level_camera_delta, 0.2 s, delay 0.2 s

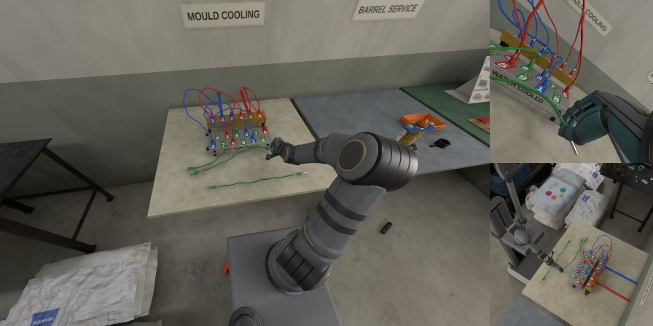R 138 585 549, -16 93 32, 6 -31 95, 8, tips 14 28 105, 20 50 106, 6 46 105. Base. Head -9 52. Camera 677, 0 78 62, 100 0 0

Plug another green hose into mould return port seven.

R484483508514522530492t502519493i498490497m499492496 B500500500
